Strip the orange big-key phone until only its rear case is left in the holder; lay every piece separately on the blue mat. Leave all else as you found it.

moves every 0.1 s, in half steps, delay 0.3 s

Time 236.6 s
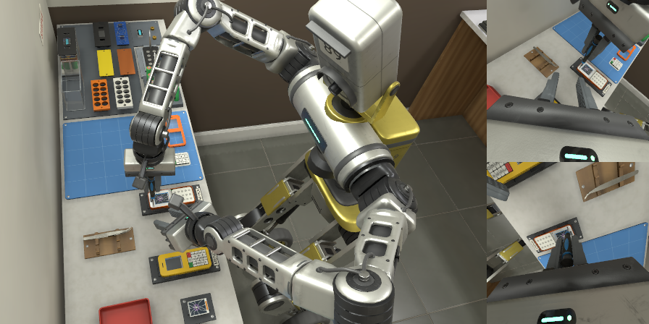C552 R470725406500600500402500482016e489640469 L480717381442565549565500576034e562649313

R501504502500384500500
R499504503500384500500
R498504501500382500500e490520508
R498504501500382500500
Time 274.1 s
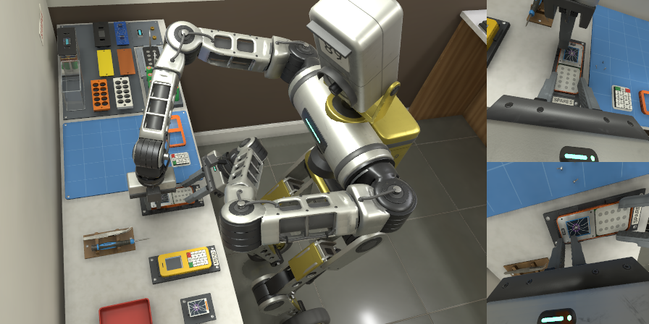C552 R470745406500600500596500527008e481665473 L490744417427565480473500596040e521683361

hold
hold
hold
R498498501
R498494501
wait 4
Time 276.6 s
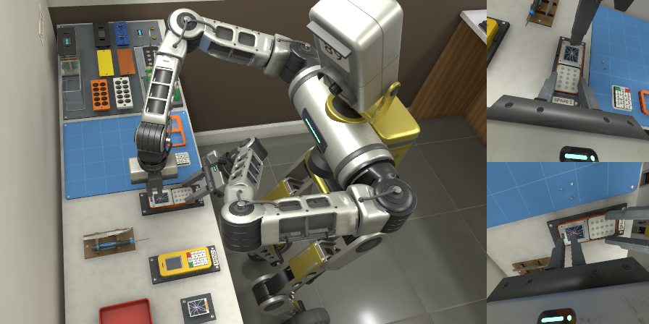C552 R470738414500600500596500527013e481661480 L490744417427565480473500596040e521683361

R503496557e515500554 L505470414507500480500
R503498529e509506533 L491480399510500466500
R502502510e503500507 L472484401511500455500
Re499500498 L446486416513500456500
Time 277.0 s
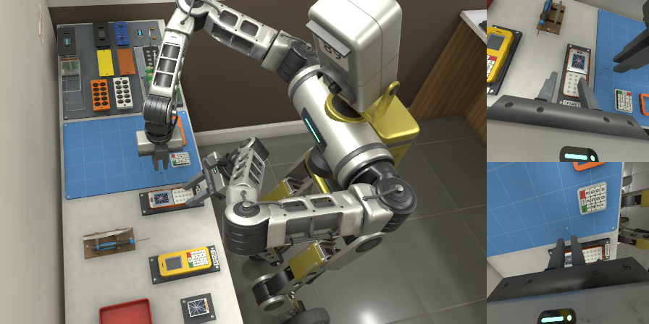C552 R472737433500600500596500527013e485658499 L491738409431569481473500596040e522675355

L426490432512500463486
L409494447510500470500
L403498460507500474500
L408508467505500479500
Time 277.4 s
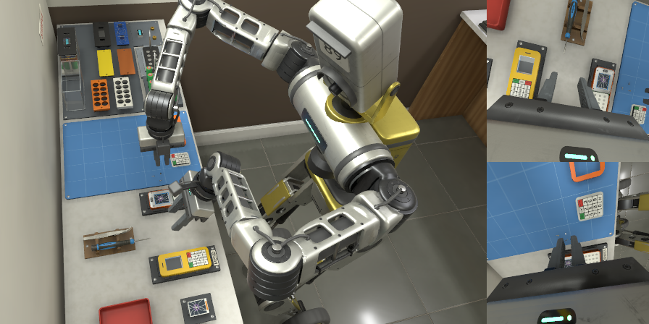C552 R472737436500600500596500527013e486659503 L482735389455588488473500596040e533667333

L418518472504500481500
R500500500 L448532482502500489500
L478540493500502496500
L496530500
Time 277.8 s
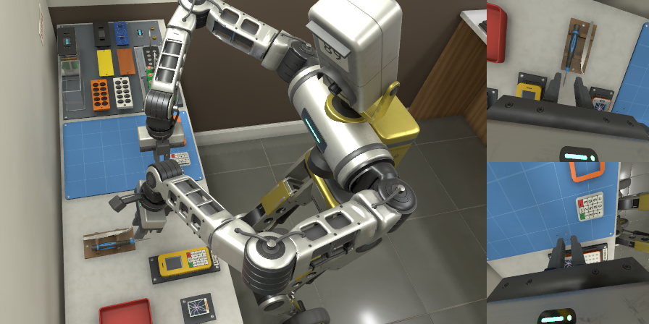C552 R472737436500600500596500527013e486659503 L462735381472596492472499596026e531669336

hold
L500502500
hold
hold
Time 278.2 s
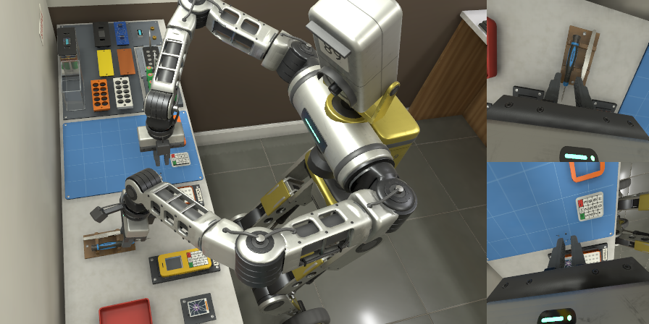C552 R472737436500600500596500527013e486659503 L457741379475597494473500596026e528674341

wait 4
L503516501
L503530501
L503530501
L500522500
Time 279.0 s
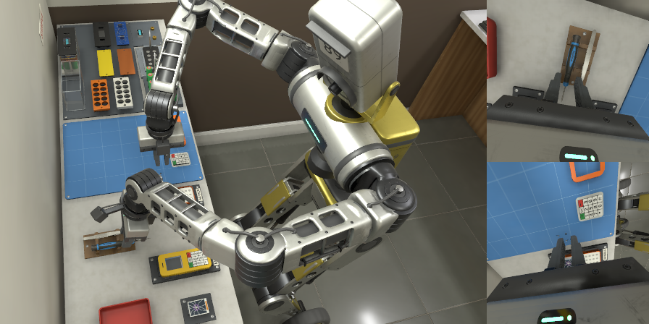C552 R472737436500600500596500527013e486659503 L457742379475597493473500596026e528674341

L500512500
hold
hold
L500500500500502500474
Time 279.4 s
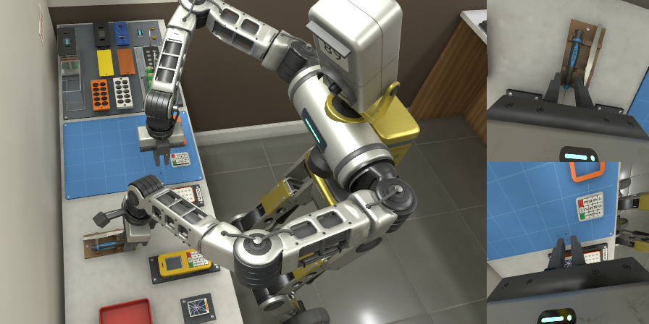C552 R472737436500600500596500527013e486659503 L458747379475597493473500596026e527677341

hold
L500500500500500500500
hold
hold
hold
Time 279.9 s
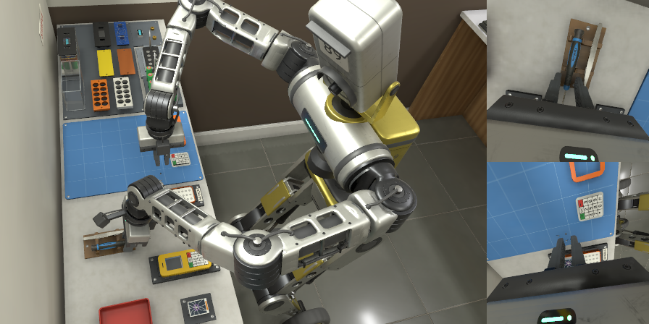C552 R472737436500600500596500527013e486659503 L457747379475597493474500597026e527677341

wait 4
L500492500
L500480500
L500472500
L500472500
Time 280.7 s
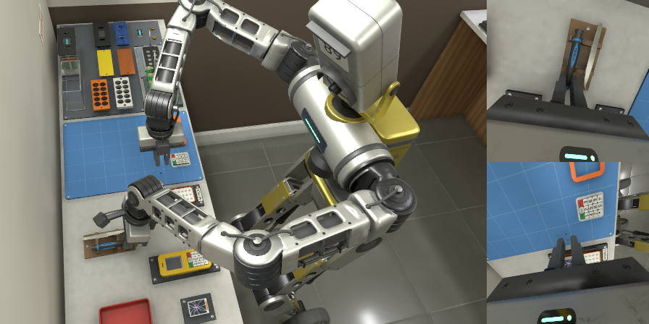C552 R472737436500600500596500527013e486659503 L458747379475597493474500596010e527677341

L500478500
hold
hold
hold
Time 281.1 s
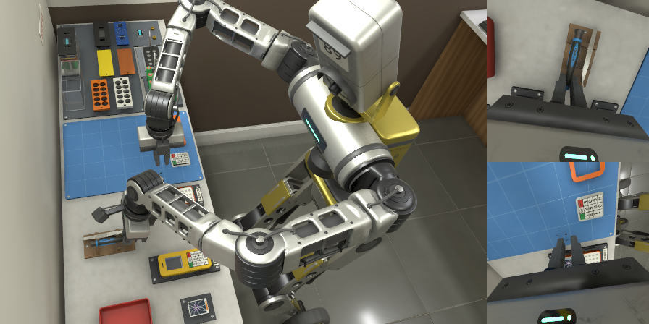C552 R472737436500600500596500527013e486659503 L457742379475597493474500596010e528675340

L499474503500504506500
L498450507504510516500
L499450515508520531500
L500466522510530543500
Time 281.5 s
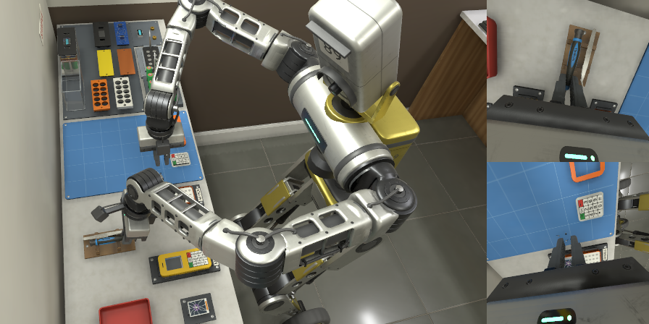C552 R472737436500600500596500527013e486659503 L458741379475597493474500597010e528674340

L499472526512534549500
R500494500500500500521 L501472530513536551500
R497470497500498500500 L503472531514536553500
R492438490497494499500 L505470530514536553500
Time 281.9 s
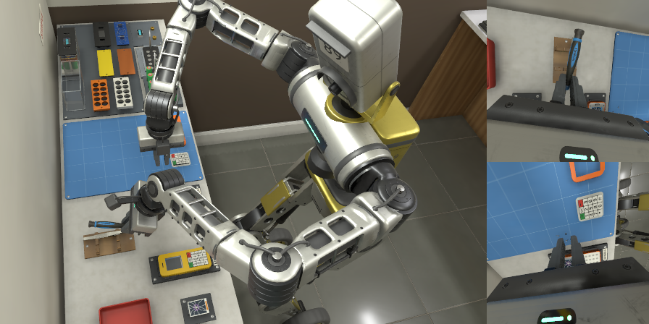C552 R472737436500600500596500527013e486659503 L457730384447585508496488599010e536671328

R479414474492482495500 L505468528514536553500
R468402461486472492500 L507468529512536553500
R462396451485466489500e499474470 L507468529512536553500e547580477
R460394447483464489500e496474457 L509468529511536551500e549596488
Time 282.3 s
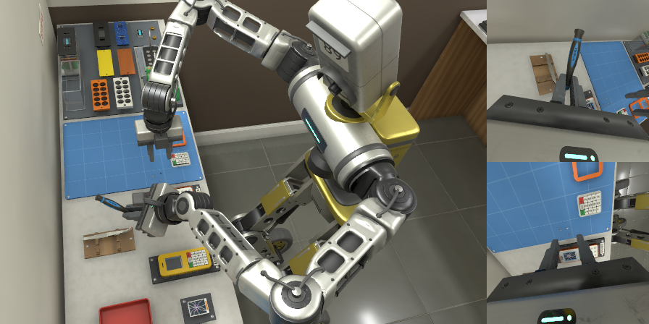C552 R471728434501600498595499531034e487657503 L458725389427561530525482595010e543676320

R457394444481462490500 L512470525511534550500e544594498
R459400443483464489500 L511472522512532547500e534578506
R473416429486468491500 L509478518511526539500
R489444416489474494500 L507482512508518527500
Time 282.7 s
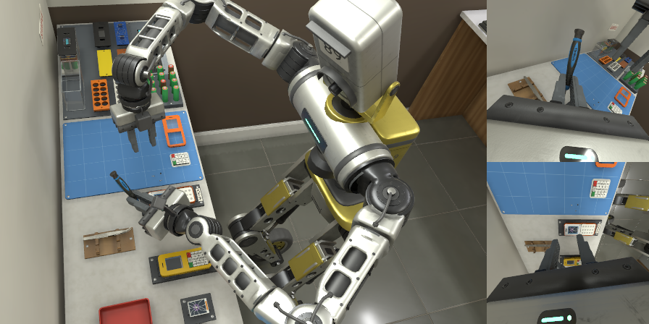C552 R462705424510599487584498554034e486652498 L460718396421528555555489583010e553692315

R507496424493486498500 L505490509504510516500
R518540442
R518564463500500500500
R515568479
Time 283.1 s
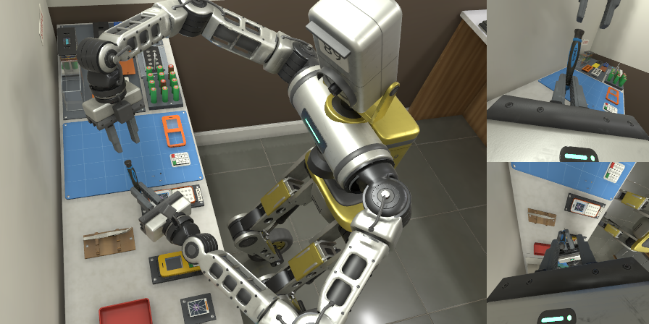C552 R458691406520596481570500571034e485650477 L462713399428504570570500572010e558704316

R512560487
R510546492
R507526495
R502510499
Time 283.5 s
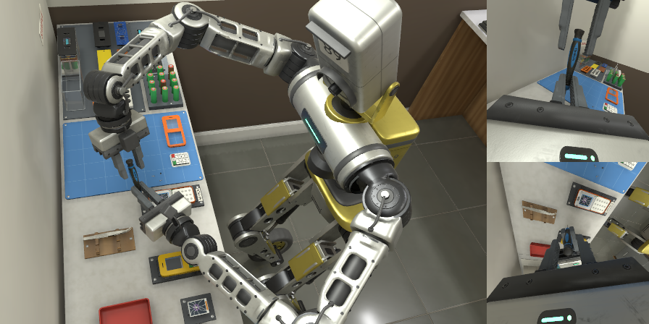C552 R461703400520596481570499572034e483654475 L462714399428503570570500572010e558705316

hold
hold
hold
hold
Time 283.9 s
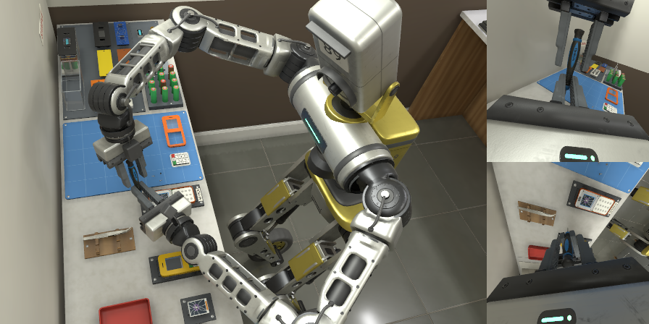C552 R462708400520596481570500571034e482657475 L462714399428503570570500572010e558705316

hold
hold
hold
R500500500500500500466
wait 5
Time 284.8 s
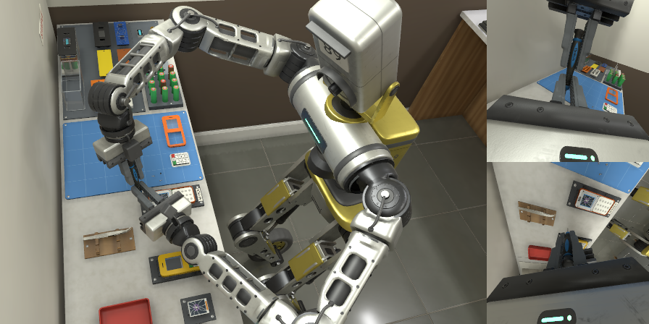C552 R462708400520596481570500571016e482657475 L462714399428503570570500572010e558705316

L500500500500500500524
hold
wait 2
L509500490
L527498475499500498500
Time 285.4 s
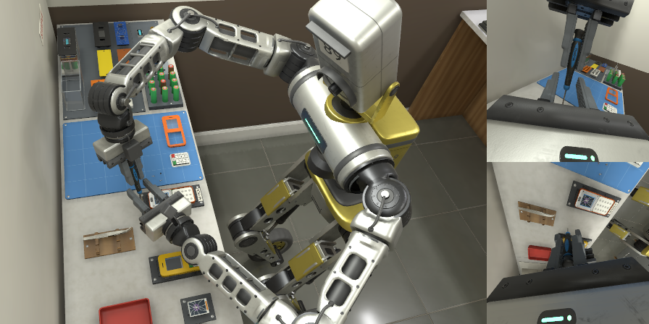C552 R462708400520596481570500571016e482657475 L462714399428503570570500572034e558705316

R503502501506522498500 L539500463492498490500
R506506504517564493500e505480502 L544504459481498478500
R509510507522590491500 L541508461472496468500e509368462
R510510509522592491500 L534510465468496463500e498360479
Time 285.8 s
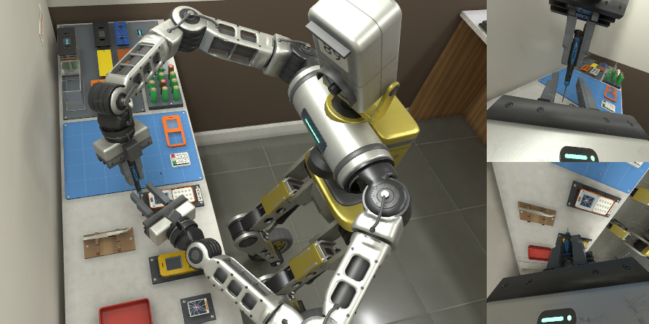C552 R462708400520596481571499570016e482657475 L466714396428505570570500572034e561703314

R510510509521590492500e503488501 L529512469467496464500e492362497
R509510507521594494500e510472498 L532514471466496462500e489352515
R510512509522600496500e515464494 L531510469468494463500e489360528
R512514508521604498500e514464492 L524506474476496471500e494404528
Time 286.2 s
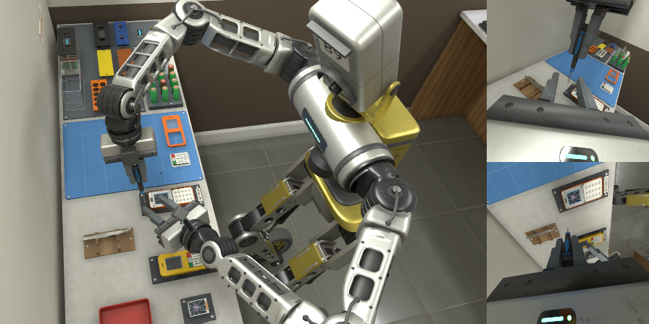C552 R464710401515598486599486506016e484652476 L475716387432539562567499574034e563674307

R513520510519606499500e514470492 L517504483481498479500e499454513
R513522510517606500500e515470490 L510504494e500486504
R513520510514606503500 Le497498503
R513520510512606504500
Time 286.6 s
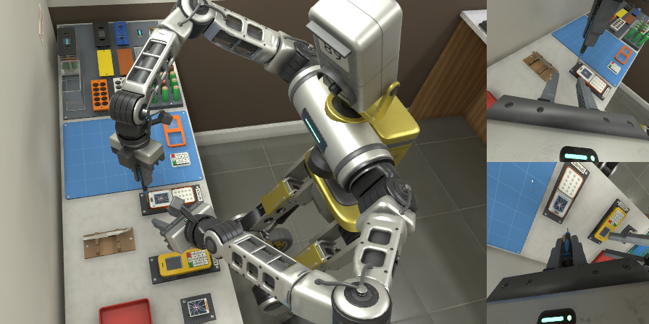C552 R466713403509599491581488442016e486646475 L480717382440561551565500576034e562654310

R512520508512606504500e510486487
R507518506509606501500e501500491
R503516503504606500500e499504496
R501516502503608501500e496508500
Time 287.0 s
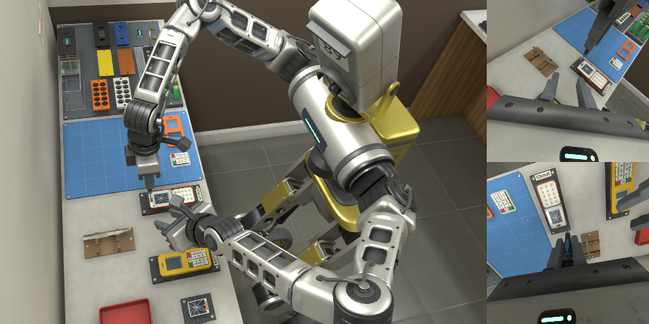C552 R469718405502600497516497401016e489639472 L481717381442564550565500576034e562653311

R500516500502608499500e497506497
R500514500500606500500e496508500
R503514501500596500500e497504499
R503508501500558500500e501500497
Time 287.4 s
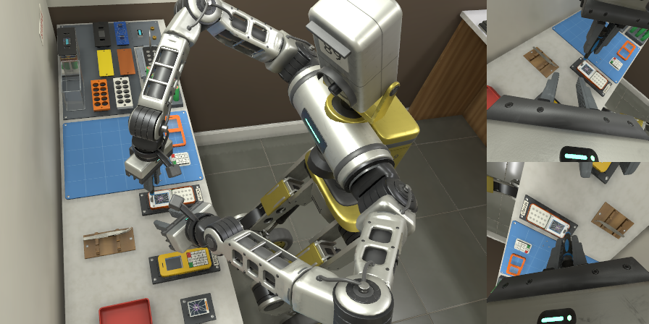C552 R470721406500600500441500420016e489640471 L480717381442564550565500576034e562653311

R500502500500520500500
hold
hold
hold
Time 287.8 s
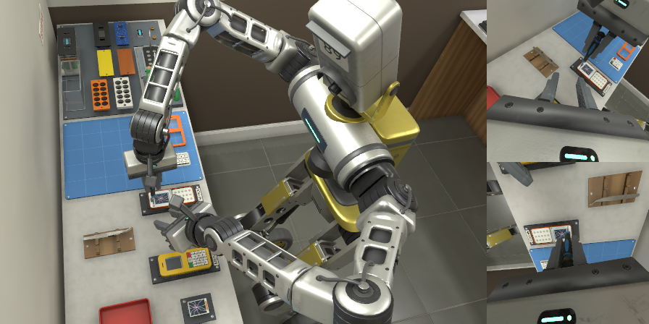C552 R470724406500600499407500463016e489641470 L480717381442564550565500576034e562653311

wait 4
R500506500
R501512497503492501500
R501510497503452501500
R500504500500406500500
R501504502499384498500
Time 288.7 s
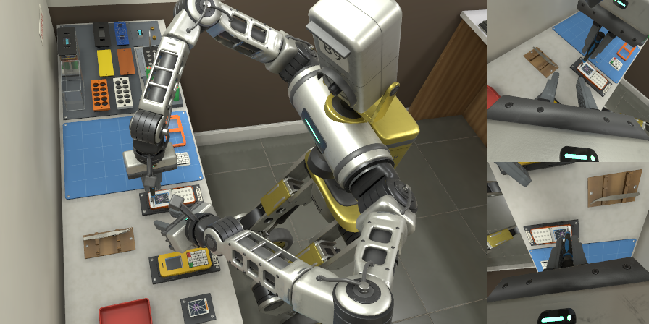C552 R470724406500600500407500462016e489641469 L480717381442564550565500576034e562653311

R501504502499380498500
R501504502500378500500
R501504502500378500500
R500504500499378498500e492518507
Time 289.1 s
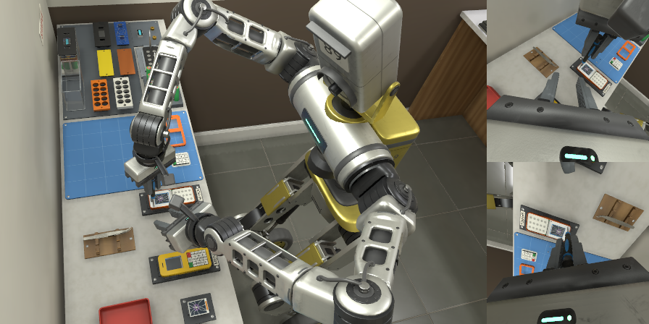C552 R470725406500600501451500413016e486646472 L480717381442564550565500576034e562653311

R500504500499378498500
R500504500497378499500
R501504502497378499500
R500504500499378498500
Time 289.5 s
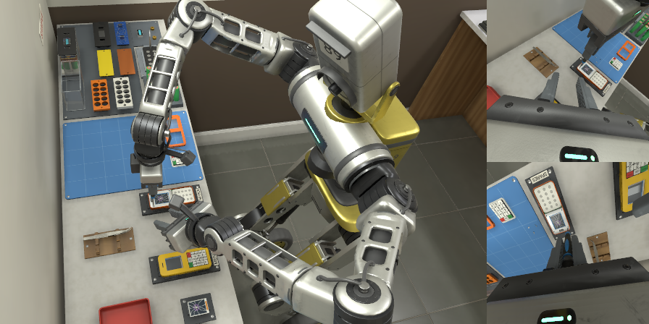C552 R470725406500600501527501404016e485649473 L480717381442564550565500576034e562653311

R500504500500378500500
R498504501500378500500e495516504
R498504501499378498500
R498504501499378498500
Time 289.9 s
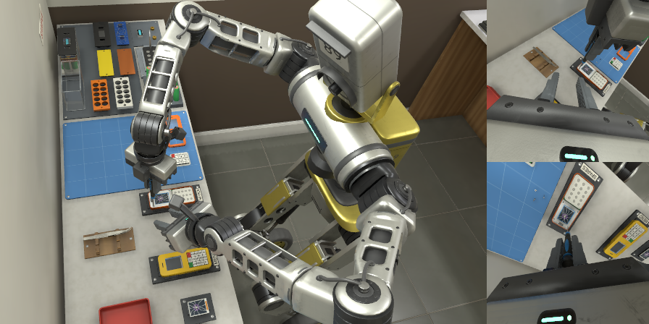C552 R470725406500600500592500460016e483654475 L480717381442564550565500576034e562653311

R500504500500378500500e497512503
R500504500500378500500
R499504498500378500500
R499504498501380497500
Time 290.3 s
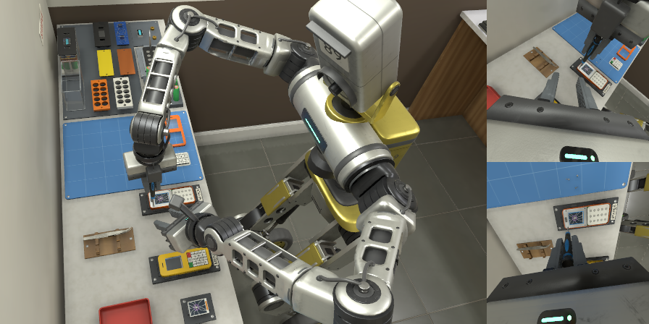C552 R470725406500600500588500547016e482657476 L480717381442564550565500576034e562653311

R499504498499380498500
R500504500499378498500e498508501
R502504499500376500500
R502504499500378500500
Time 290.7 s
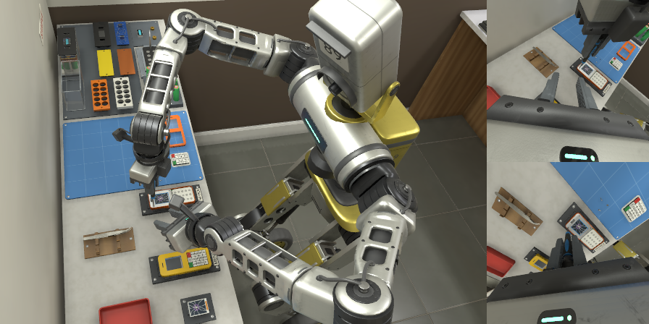C552 R470725406500600501509499600016e481661476 L480717381442564550565500576034e562653311

R501502497500386500500
R500494500500428500500
R500488500500474500500
R500488500500496500500
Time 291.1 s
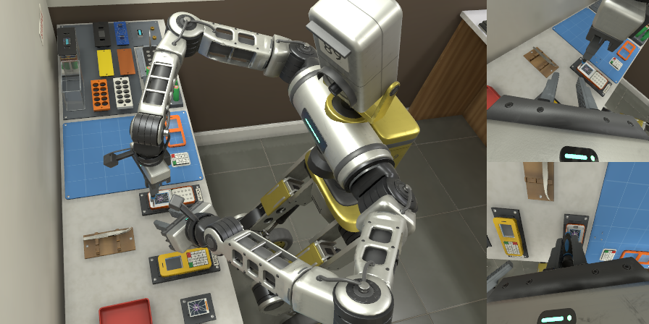C552 R470725406500600500435500576016e481662477 L480717381442564550565500576034e562653311

hold
hold
hold
hold
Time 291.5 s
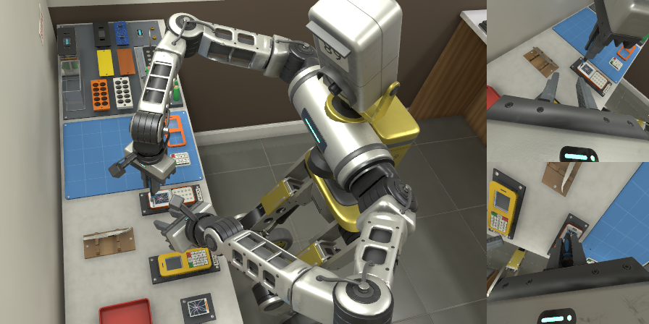C552 R470723406500600500415500552016e481663477 L480717381442564550565500576034e562653311

R499484498499540498500
R496470495499580496500e504478500
R493462492495594493500e504476500
R488464492494594490500e503482503 L498500501503500501500
R482464488493596481500 L488498509511500511500
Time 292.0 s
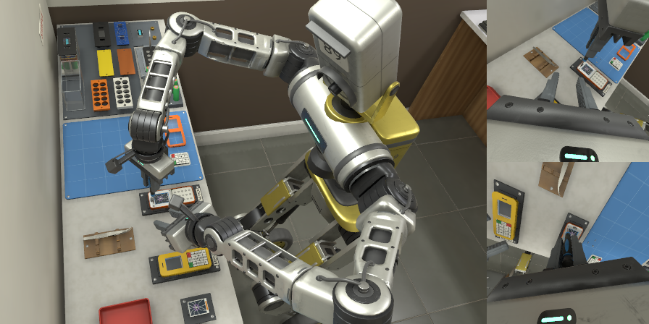C552 R469720405501600500433501574016e481660477 L480717381442564550565500576034e562653311

R478466483493594477500 L481492516520502524500
R483474483496584478500 L478492521527504530500
R487482488499572481500 L478490521530504533500
R488486492500566483500 L478488521530504533500
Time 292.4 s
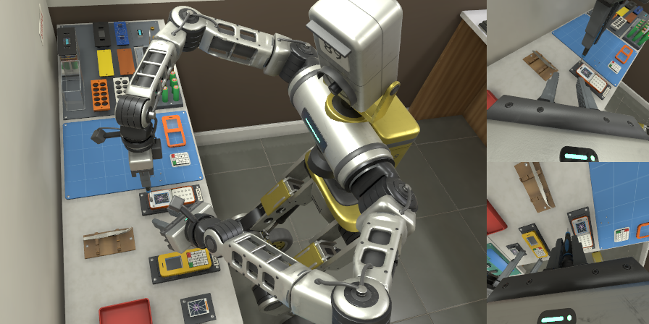C552 R467713403509599492489509599016e482658477 L479717383438558553565500576034e562654310

R488488492502564482500 L478488519528504534500
R488488492505566481500e504490494 L478490519529504536500
R491490493504556483500 L473492523527504530500
R496494495503530490500 L460496535518502519500
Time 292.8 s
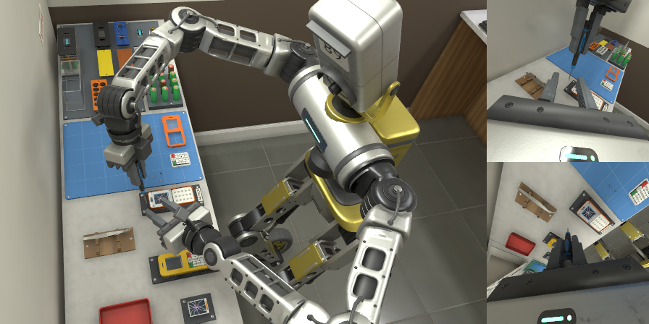C552 R464709401517597484543508590016e482658476 L474714388430529565568499574034e565678306

L453498546508500510500
R501502502500500500500 L459502539
L473502525
hold
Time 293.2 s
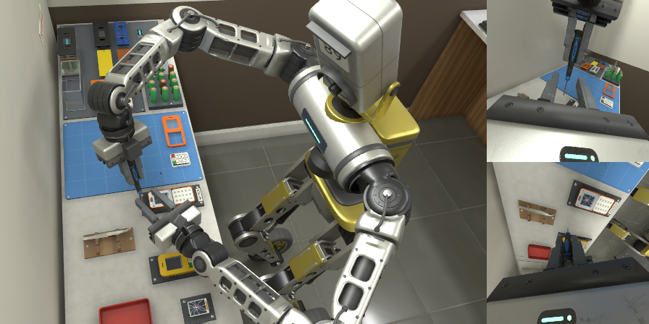C552 R462707399521596480570500572016e482657475 L467713394428505569570500572034e564698310

L497502503502500499500
L500500500
L500500500500500500500
hold
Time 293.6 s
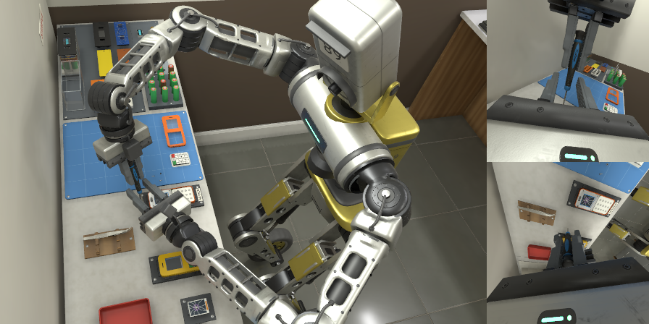C552 R462708400520596480570500572016e482657475 L462713399428504569569500572034e557703316

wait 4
L500500500500500500466
hold
hold
hold
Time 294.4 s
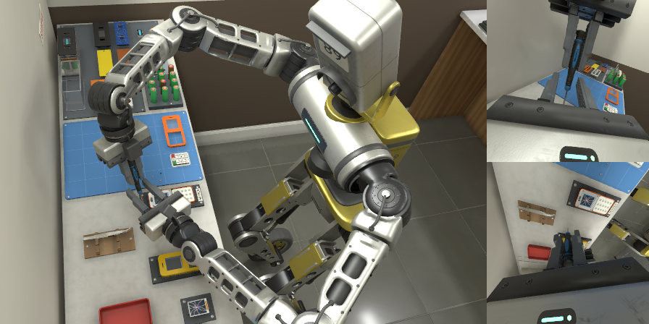C552 R462708400520596480569500572016e482657475 L462713399428504569569500572034e557703316

hold
hold
R500500500502500499518
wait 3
R499488503
